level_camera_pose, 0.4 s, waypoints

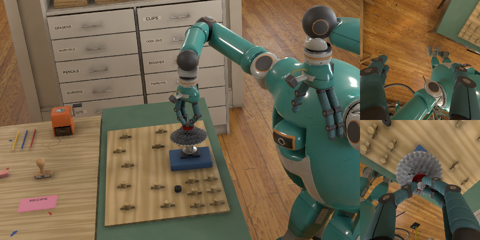R -38 912 1696, -6 100 5, -72 -7 69, 8, tips 0 -13 145, 12 12 146, -12 12 146. L 269 622 1127, 0 100 0, -42 0 91, 126, tips 0 75 145, 12 -74 147, -12 -74 147. Base. Camera 1092, -3 47 88, 100 7 0
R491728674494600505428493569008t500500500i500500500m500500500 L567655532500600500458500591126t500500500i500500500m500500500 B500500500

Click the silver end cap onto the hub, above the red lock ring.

R491728674494600505428492569014t500496500i500504500m500504500
